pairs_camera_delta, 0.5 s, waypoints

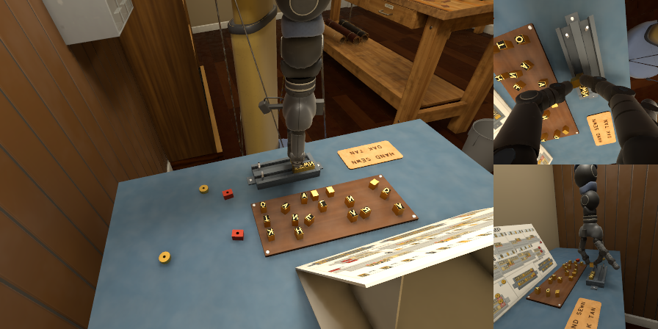R 126 -22 660, 10 73 68, 16 -69 71, 65, tips 0 -17 177, 15 15 178, -15 125 157. Base. Camera 528, -10 -73 -68

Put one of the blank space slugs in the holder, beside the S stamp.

position x=-9 y=+8 z=+16 rotation rx=+0.5 ry=+3.8 rz=+4.1 grip=-15 thumb thumb_x=+0 thumb_y=+6 thumb_z=-2 index index_x=+0 index_y=-12 index_z=-5 middle middle_x=+0 middle_y=+1 middle_z=-1 | base forward=+0 left=+0 turn_left=+0.0
